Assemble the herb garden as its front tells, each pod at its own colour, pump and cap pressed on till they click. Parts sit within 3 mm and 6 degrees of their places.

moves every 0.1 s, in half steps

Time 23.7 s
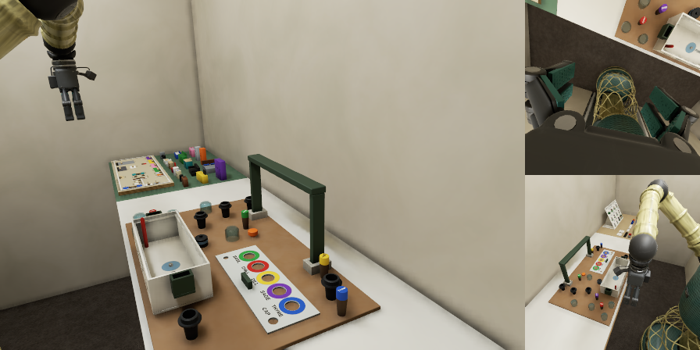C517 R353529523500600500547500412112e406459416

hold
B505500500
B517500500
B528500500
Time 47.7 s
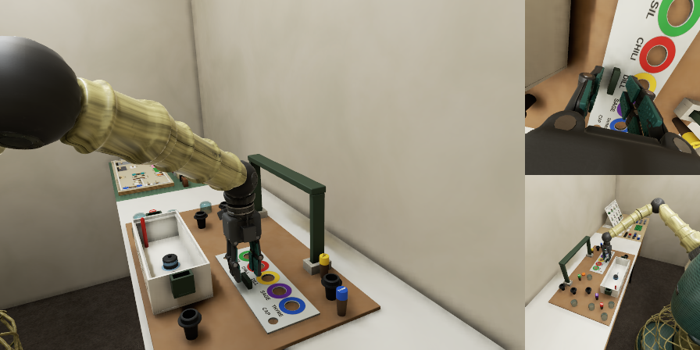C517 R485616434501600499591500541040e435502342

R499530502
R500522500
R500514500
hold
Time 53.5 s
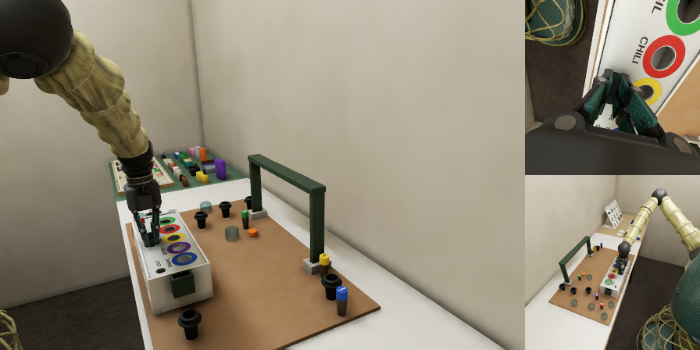C517 R423601455502600500591498541012e431483352

hold
R499502502500500500511
hold
hold
hold
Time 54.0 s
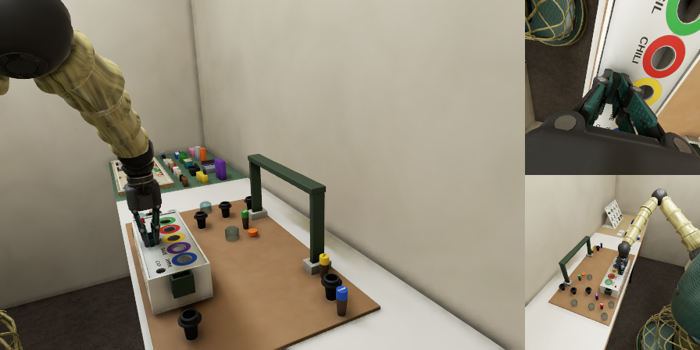C517 R423601455502600500591499541012e431483352

hold
hold
hold
hold
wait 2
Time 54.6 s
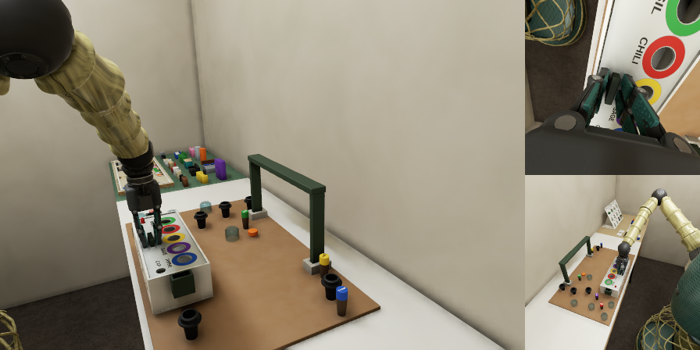C517 R423601455502600500591498541023e431483352

R498478499
R501454498e485484481
R508432488e475478460
R516428471498500499535e470484444
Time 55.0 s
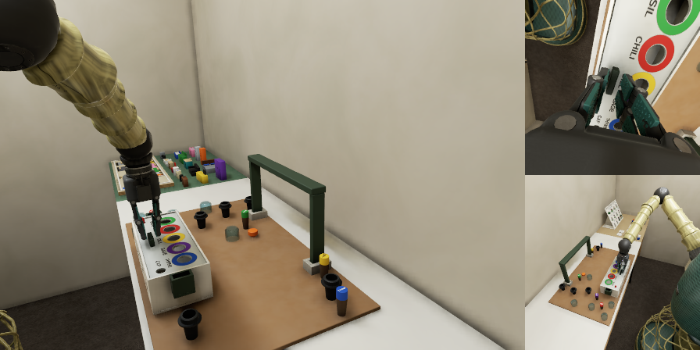C517 R423592454502600500591498541023e428480347

R530456445e470506423
R544494422e473530407
R552514412499500502500e472544403
R552518410e469548406
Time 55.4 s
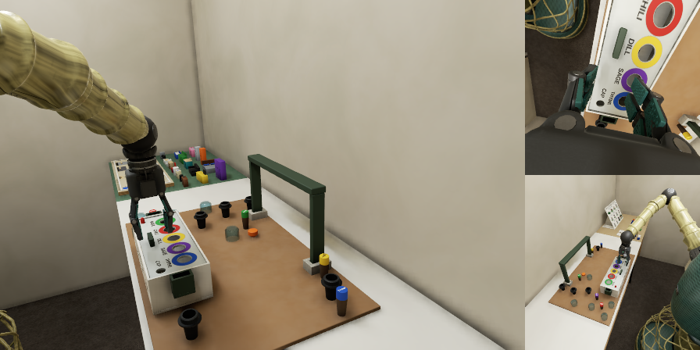C517 R432588439502600500591498541058e422485328

R552520412e468550412
R552518412e464552415
R552518412e463554421
R552520410e461556426
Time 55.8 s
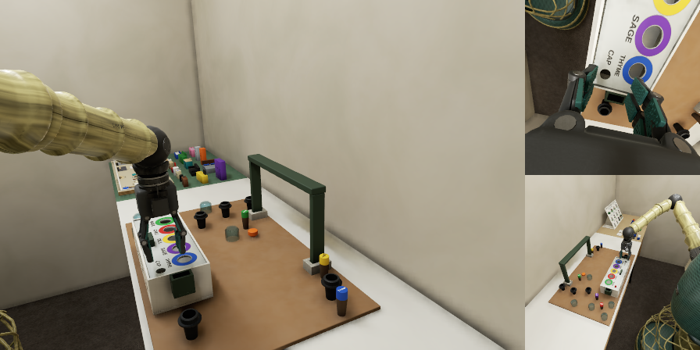C517 R443592420501600500591499541058e414497309

R552520410e458558428
R550518411e458560434
R548520417e463556446
R542524429e469548459
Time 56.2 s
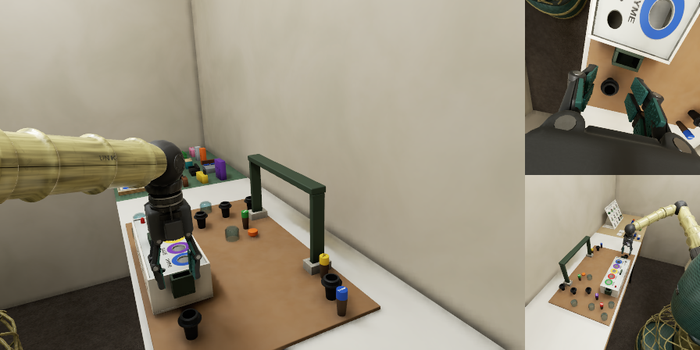C517 R453596401501600501591499541058e405510295

R528532452e484534478
R514534477e497516495
R504522493498500499500e502504501
Re503504503
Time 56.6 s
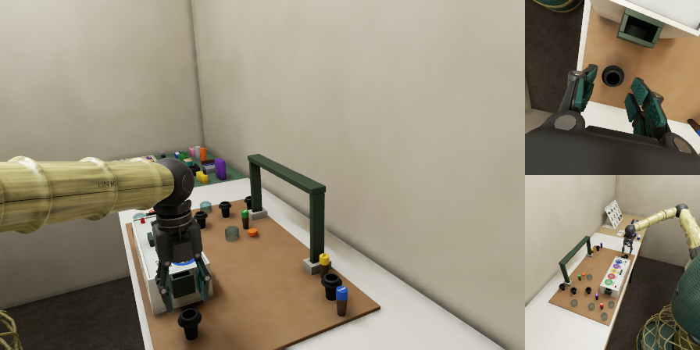C517 R457603394501600500591499541058e403514291

hold
hold
R500514500
R502528501
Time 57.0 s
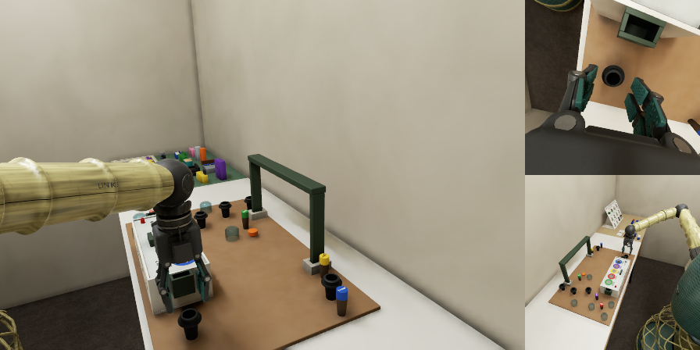C517 R457603394501600500591499541058e403515292

R502534501
R499532502
R499526502
R499520502
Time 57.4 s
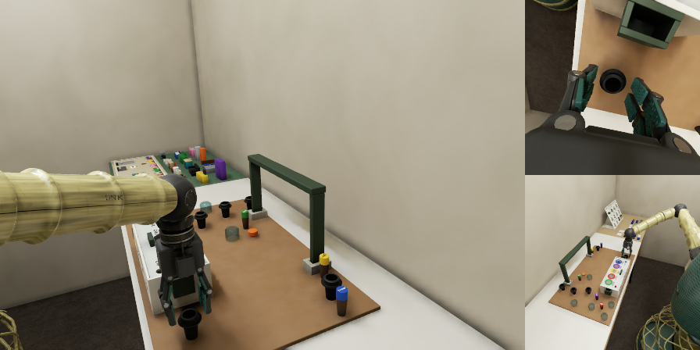C517 R458611394501600500591499541058e405514293

R498514499
R498510499
hold
R499500502
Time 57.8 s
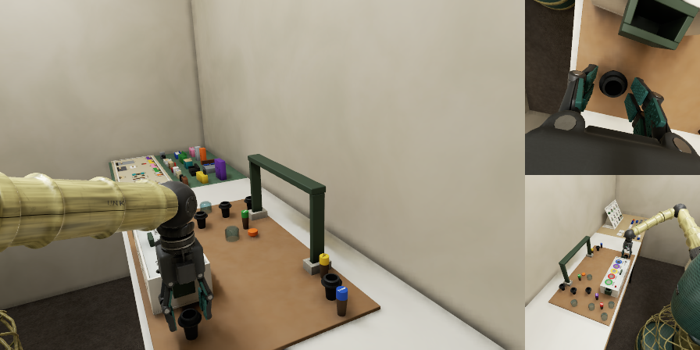C517 R458613394501600500591499541058e405515294

R499498502498500499475
hold
R499500502500500500500
hold
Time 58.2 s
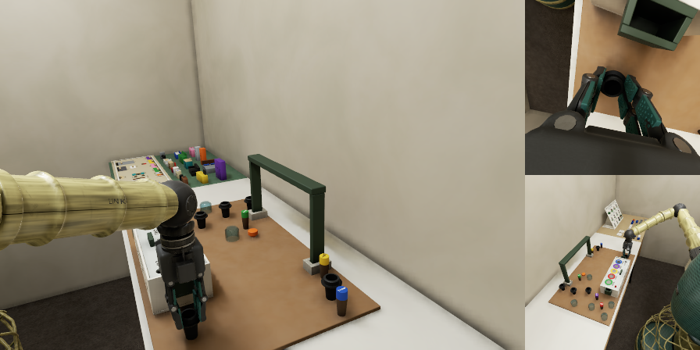C517 R458613394501600499591499541034e406514294

hold
hold
R497478501
R499452502
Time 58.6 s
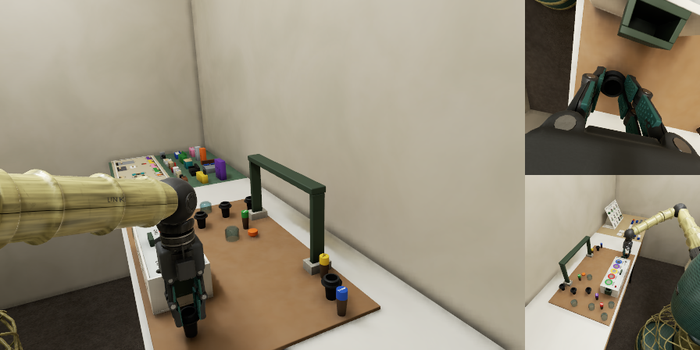C517 R458610394501600499591499541034e405514294

R497424510
R493410521e494478500
R488410542e509466518
R487418561
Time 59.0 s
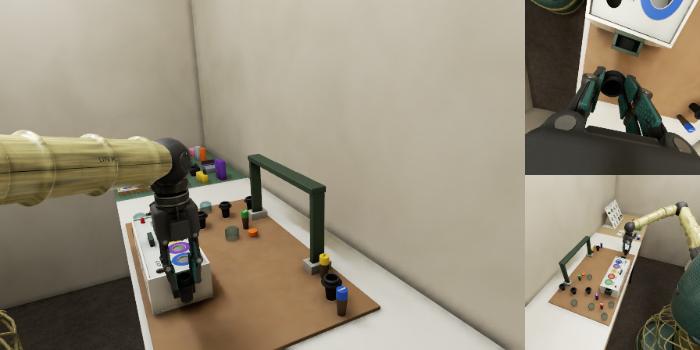C517 R456592400502600500591499541034e404510294

R484432577
R480446588
R476458593
R478468596e539440580
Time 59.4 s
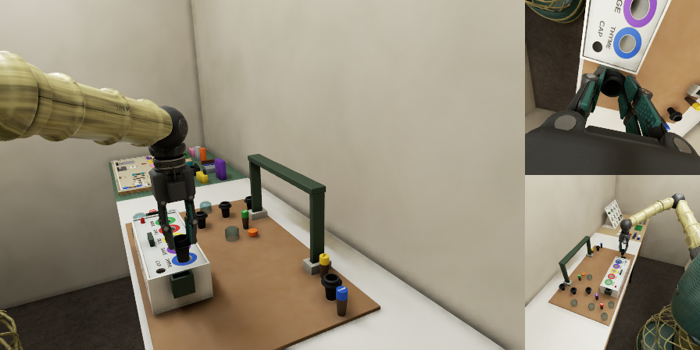C517 R452580419502600499591499541034e412494308

R478490587e538456577
R482512574e535470568
R489530547e527488547
R495536522e518504523
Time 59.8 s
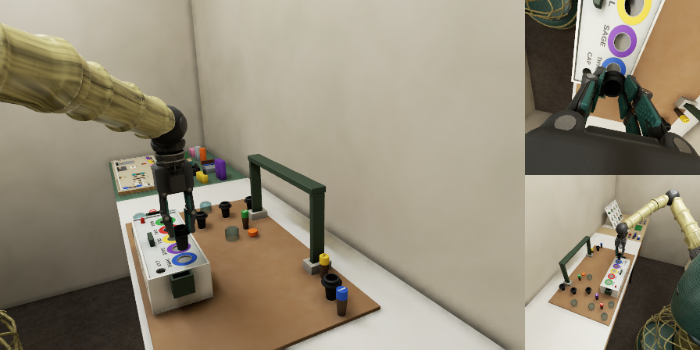C517 R449584432501600498591499541034e419486323

R499526504
hold
hold
hold
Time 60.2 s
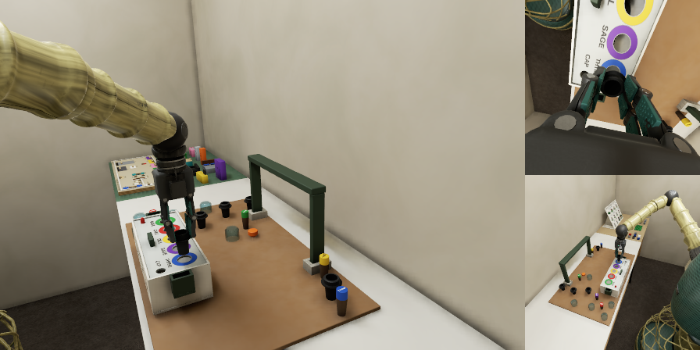C517 R449586432501600499591499541034e420487324

R497518501
R498536499502498501500
R498546499
R500544500
